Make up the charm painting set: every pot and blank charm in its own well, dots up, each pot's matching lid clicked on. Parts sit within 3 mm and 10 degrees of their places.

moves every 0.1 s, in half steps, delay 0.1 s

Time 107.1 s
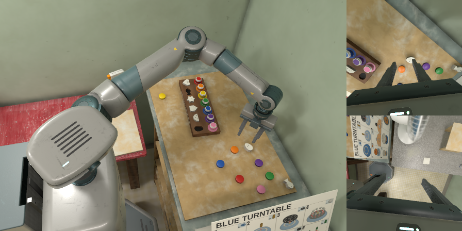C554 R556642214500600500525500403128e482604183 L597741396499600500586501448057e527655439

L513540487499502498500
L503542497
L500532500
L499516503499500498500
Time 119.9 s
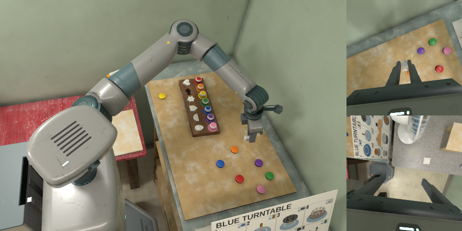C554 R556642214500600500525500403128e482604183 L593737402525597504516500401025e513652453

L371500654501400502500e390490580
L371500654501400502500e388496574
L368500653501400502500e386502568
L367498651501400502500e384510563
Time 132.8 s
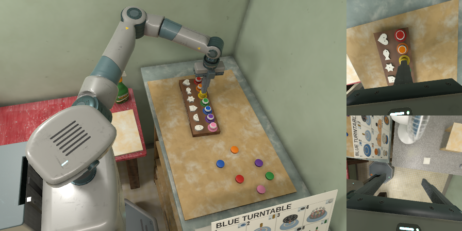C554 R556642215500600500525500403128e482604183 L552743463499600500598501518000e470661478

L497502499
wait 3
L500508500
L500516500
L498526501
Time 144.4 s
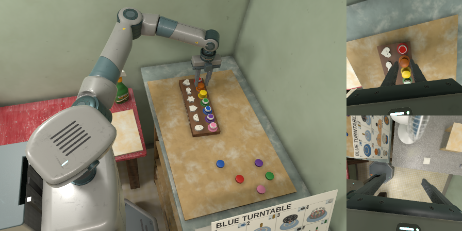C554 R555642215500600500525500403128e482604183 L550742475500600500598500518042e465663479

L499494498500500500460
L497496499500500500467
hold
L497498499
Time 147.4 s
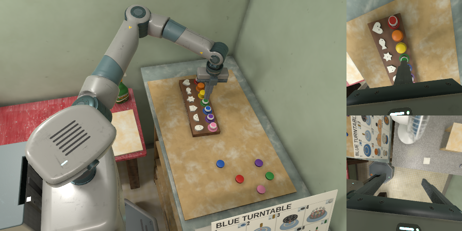C554 R556642215500600500525500403128e482604183 L556738439500600501600500500000e480656474

L526498316498528501540
L528498315497528499521
L529500317497528499500e621478421
L527500324497526499500e618478413
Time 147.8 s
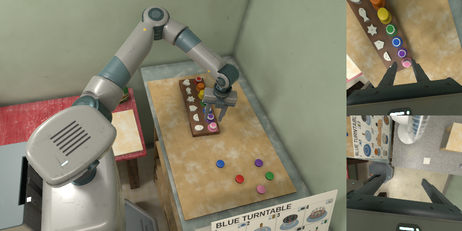C554 R556642215500600500525500403128e482604183 L560738412500600501599500486052e499652463

L524500334498524501500e614480406
L521500351498522501500
L518504373497518499500
L515520406499514498500
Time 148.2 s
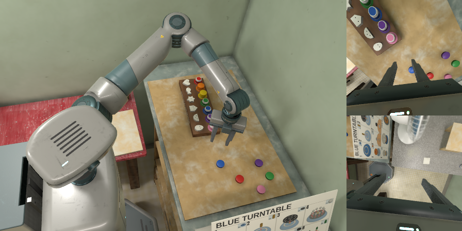C554 R556642214500600500525500403128e482604183 L565738385499600501596501472052e516649448

L507538434499510498500
L504554463
L500560481
L500552494
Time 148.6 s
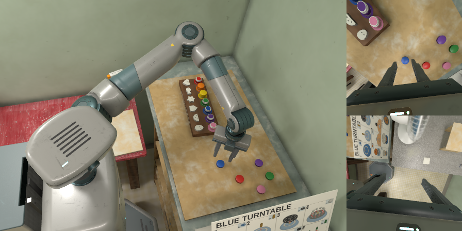C554 R556642214500600500525500403128e482604183 L567746373500600501594500467052e524653442

L497534499
L498518501
hold
hold
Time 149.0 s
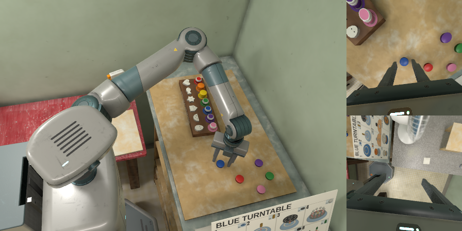C554 R556642214500600500525500403128e482604183 L567751373500600500594500467052e525656442

hold
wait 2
L497498503
L498498505
hold
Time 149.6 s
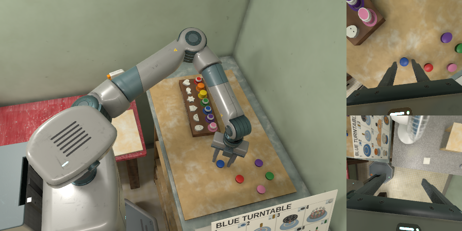C554 R556642214500600500525500403128e482604183 L567751373500600500594500467052e525656442

hold
hold
hold
L498510501
L498520501500502500500
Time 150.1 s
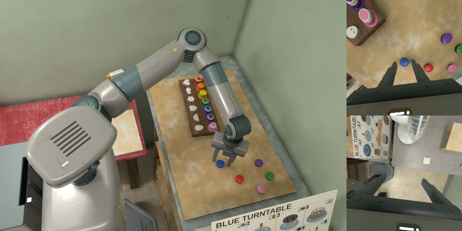C554 R556642214500600500525500403128e482604183 L567751374500600500594500467052e524656442

L498526501
L498522501e507512496
L498514501e505508496
L498506501498500501478e503504497
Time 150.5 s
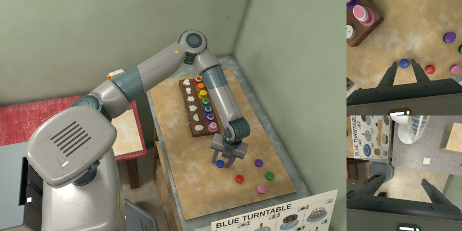C554 R556642214500600500525500403128e482604183 L567755374500600500594500466052e525658442

hold
hold
hold
hold
L497500503499500498495
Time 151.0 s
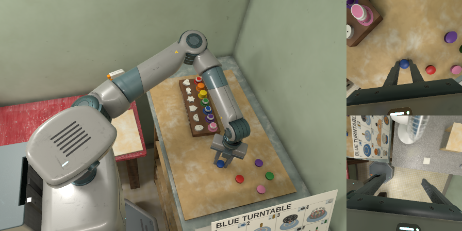C554 R556642214500600500525500403128e482604183 L567756373499600500594500466034e525658442

hold
hold
hold
hold
L497486510
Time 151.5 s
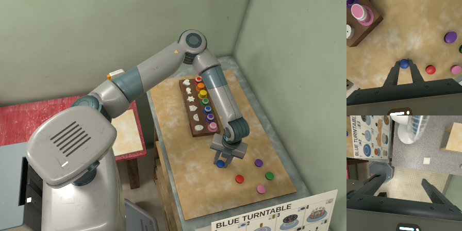C554 R556642214500600500525500403128e482604183 L567756374500600499594500466034e525658442

L495470523
L490436556
L484414590
L478416628
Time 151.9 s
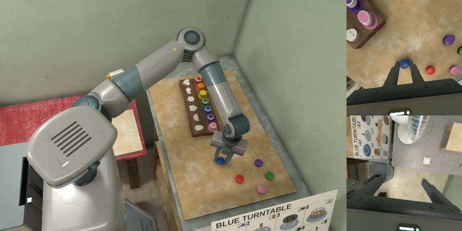C554 R556642214500600500525500403128e482604183 L566748381501600500594499466034e519654448

L473438651501500502500e394480587
L472466666e390500586
L471484670e393510577
L471494664e397520569
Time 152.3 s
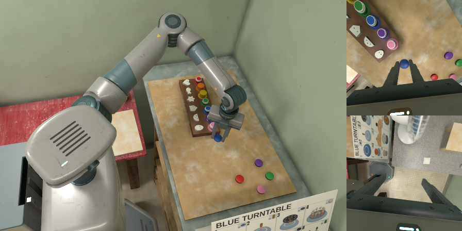C554 R555642215500600500525500403128e482604183 L562740403500600499594500466034e500653463

L472498655e400522561
L475498637e417522547
L479500617e434520535
L484500590e453512522
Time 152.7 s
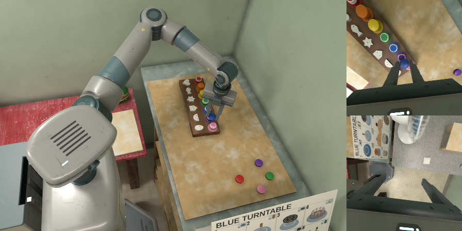C554 R555642215500600500525500403128e482604183 L558739429500600499594500466034e485656472

L490500563
L493498536
L496498518
L498504507
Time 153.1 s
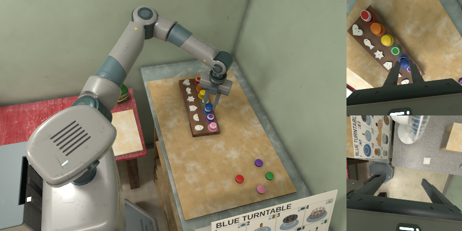C554 R556642215500600500525500403128e482604183 L556740439500600500594500466034e480658474

L499508503
L498508501
hold
hold
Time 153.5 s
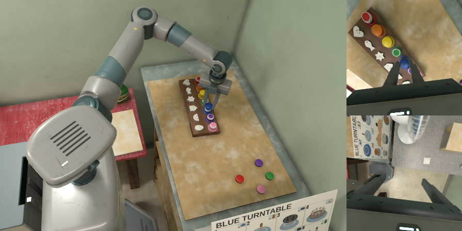C554 R556642215500600500525500403128e482604183 L556741440500600500594500466034e480658474

hold
hold
hold
L499498496
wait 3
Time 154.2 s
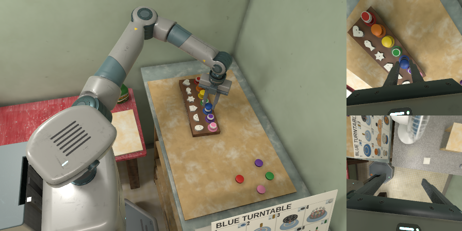C554 R556642215500600500525500403128e482604183 L556741439500600500594500466034e480658474

hold
L498506501
L498512501
L498518501
L498518501
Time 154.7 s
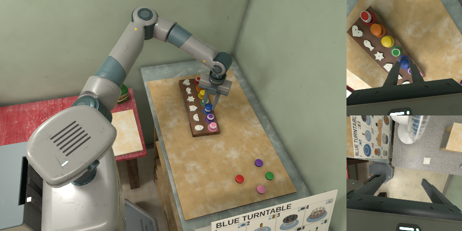C554 R556642215500600500525500403128e482604183 L556743439500600500594500466034e481659474

L498516501
L497510499
L497506499
hold
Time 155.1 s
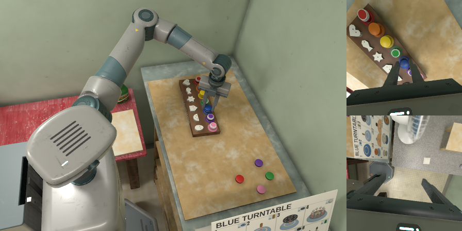C554 R555642215500600500525500403128e482604183 L556745439500600500594500466034e481660474

hold
L498500501500500500510
L498498501500500500508
L498492501
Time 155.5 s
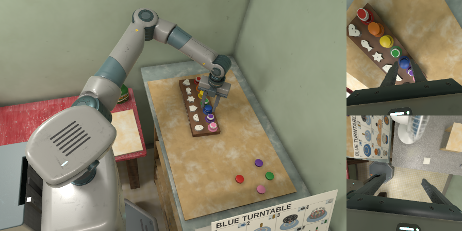C554 R556642215500600500525500403128e482604183 L556745439500600500594500466042e481660474

L498484501
L497480499
L497480497
L497484497
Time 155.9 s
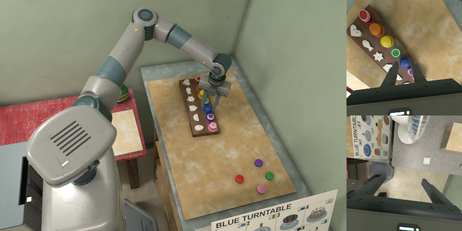C554 R555642215500600500525500403128e482604183 L556743439500600500594500466042e480659474

L497490499500500500460
L497494499500500500460
L497498499500500500473
hold
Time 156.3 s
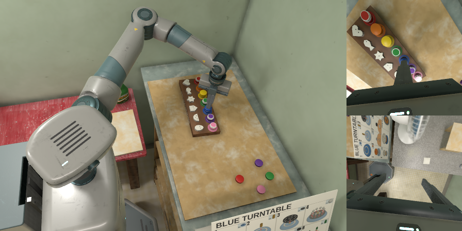C554 R556642215500600500525500403128e482604183 L556741439500600500594500466000e480659474

hold
L498504501
L498510501
L498518501
L498522501
L497526499
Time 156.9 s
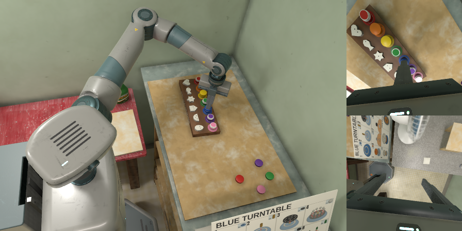C554 R556642215500600500525500403128e482604183 L556743439500600500594500466000e481659474

L498534501
L498544501
L498550501
hold
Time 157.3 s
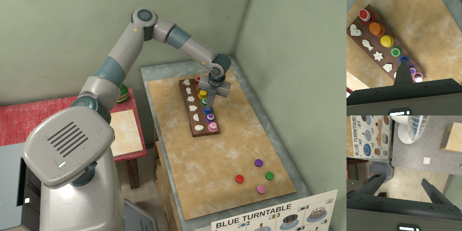C554 R555642214500600500525500403128e483604183 L556743439501600501594500466000e481660474

hold
hold
L496538501
L496526501
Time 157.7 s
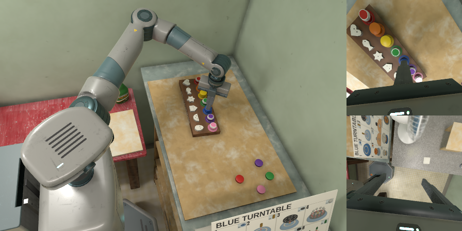C554 R555642214500600500525500403128e483604183 L556743439500600501594500466000e481660474

L498508501e498498501
L498492501e497488499
L504478494
L513468483
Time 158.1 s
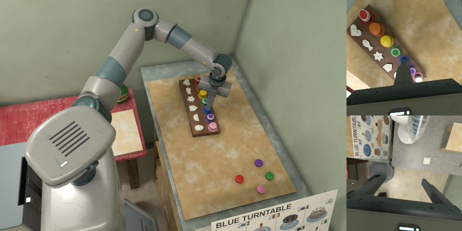C554 R556642215500600500525500403128e482604183 L557742439499600500594501466000e481659474

L531466456
L553476427
L580488399
L599498380500500500540
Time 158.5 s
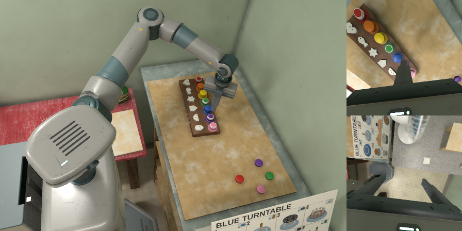C554 R555642215500600500525500403128e482604183 L564738429500600500594500466000e491655469

L607500368499500498540e636484409
L609500366499500498536
L608498364
L607496367
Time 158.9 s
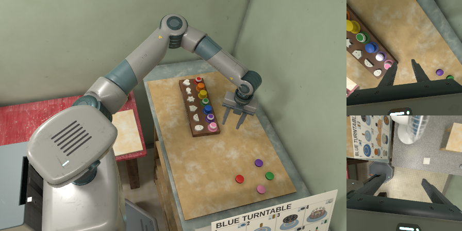C554 R556642215500600500525500403128e482604183 L583738407499600500594501466052e513653453

L604498372
L600498377
L588502392
L572506408
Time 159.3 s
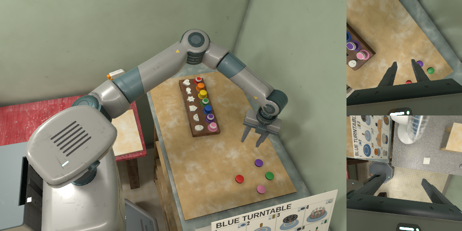C554 R556642214500600500525500403128e482604183 L600739386499600500594501466052e531655433

L553520431
L537536454
L523554473
L511562488
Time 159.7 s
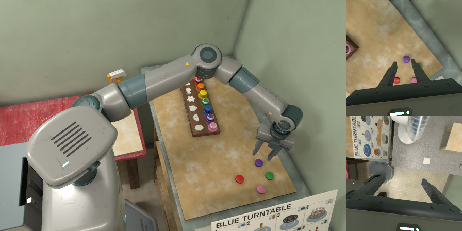C554 R556642214500600500525500403128e482604183 L608744376499600500594501466052e538660423

L503550497
L500534500
hold
hold
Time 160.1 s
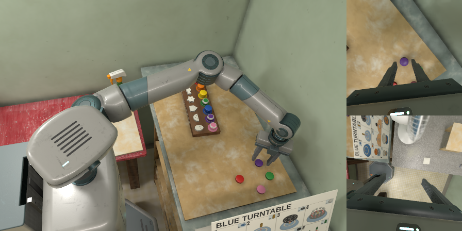C554 R556642214500600500525500403128e482604183 L609751376500600500594500466052e539664422

L496500501
hold
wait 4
L497498503
hold
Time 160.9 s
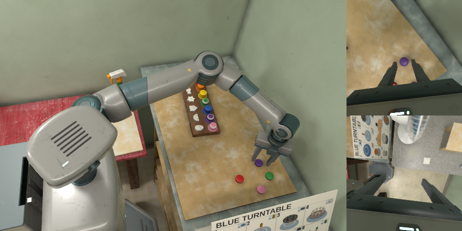C554 R556642214500600500525500403128e482604183 L609751376500600500594500466052e539664422

hold
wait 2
L496510501
L496520501
L496526501
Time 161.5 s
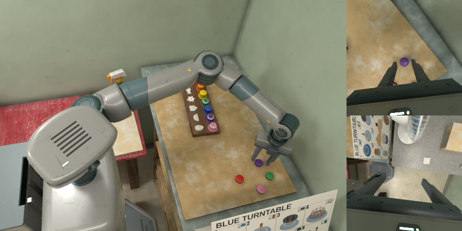C554 R556642214500600500525500403128e482604183 L609752376500600500594500466052e539665422

L498522501
hold
L498506501500500500478
hold
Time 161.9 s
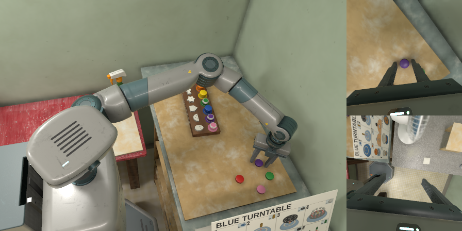C554 R556642214500600500525500403128e482604183 L609755376500600500594500466049e540667422

hold
hold
L499500503500500500495
Le502496493
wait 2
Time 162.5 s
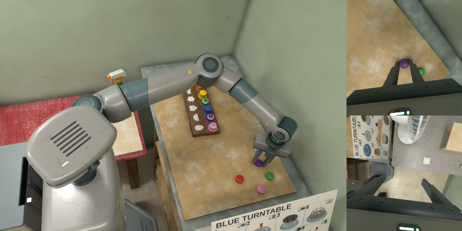C554 R556642214500600500525500403128e482604183 L609756376500600500594500466034e540666421

hold
hold
L492486507
L481470519
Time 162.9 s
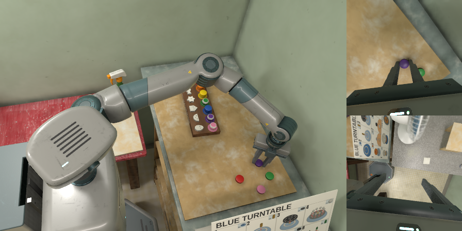C554 R556642214500600500525500403128e482604183 L609755376500600500594500466034e540666421

L456436545
L428412573
L399412600
L380434619
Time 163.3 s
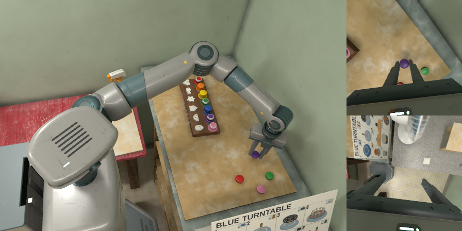C554 R556642214500600500525500403128e482604183 L599744386501600500594499466034e531657434

L371464629
L369484631
L372496628e374496613
L377498624e372500601
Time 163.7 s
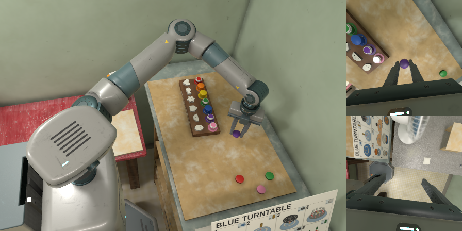C554 R556642215500600500525500403128e482604183 L579739407501600500594499466034e510653456

L389500609
L405500594
L428500569
L451498548
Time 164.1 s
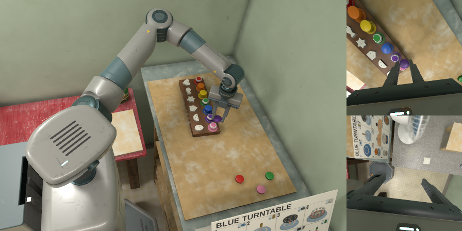C554 R555642215500600500525500403128e482604183 L561739425500600499594499466034e491655468

L470500529
hold
L491504505
L496508501
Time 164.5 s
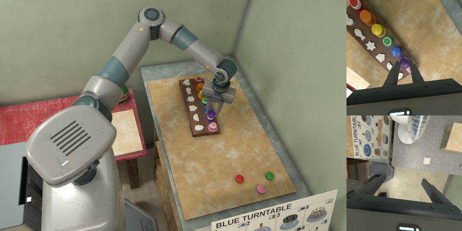C554 R556642215500600500525500403128e482604183 L559740427500600500594500466034e487656471

L496508501
hold
hold
hold
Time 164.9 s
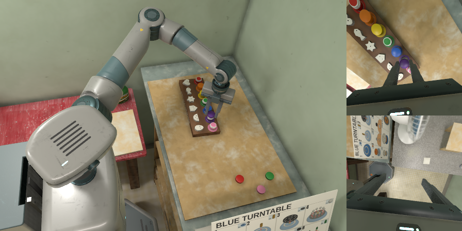C554 R556642215500600500525500403128e482604183 L558741428500600500594500466034e487656471

hold
hold
L499500498
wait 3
L498504501
L498510501
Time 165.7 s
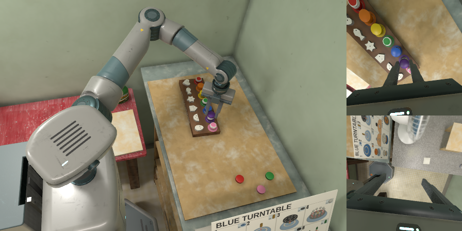C554 R556642215500600500525500403128e482604183 L559741427500600500594500466034e487656471

L498518501
L498518501
L498516501
L498510501
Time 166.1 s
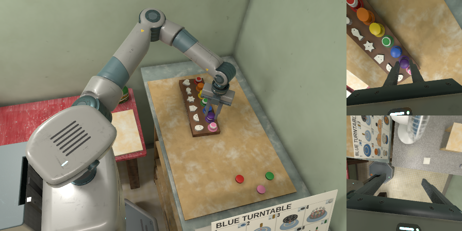C554 R556642215500600500525500403128e482604183 L559744428500600500594500466034e488658471

hold
hold
hold
L498500501500500500510
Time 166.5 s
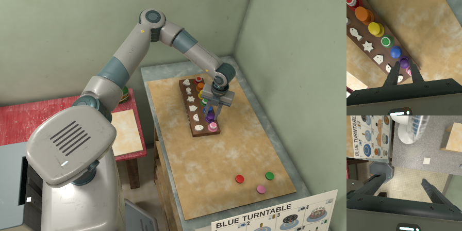C554 R555642215500600500525500403128e482604183 L559745428500600500594500466034e488658471

L498498501500500500508
L498492501
L498486501
L497482499
